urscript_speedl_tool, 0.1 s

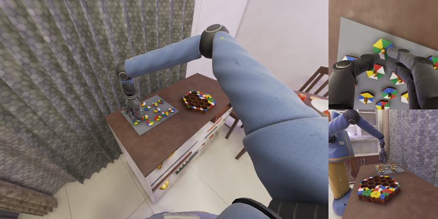R -206 603 578, -1 100 0, -82 0 57, 13, tips 0 -18 177, 15 17 178, -15 17 178. Base. Head -10 42. Camera 662, 0 67 74, 100 0 0

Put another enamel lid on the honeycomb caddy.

speedl(in_tool([0.000, 0.004, 0.052, 0.00, 0.00, 0.00]), a=5)
rq_move(238)
set_thumb([0.000, 0.022, -0.009])
set_index([0.000, -0.017, -0.002])
set_middle([0.000, -0.011, -0.004])
set_base([0.000, 0.000, 0.00])
set_head([0.00, 0.00])
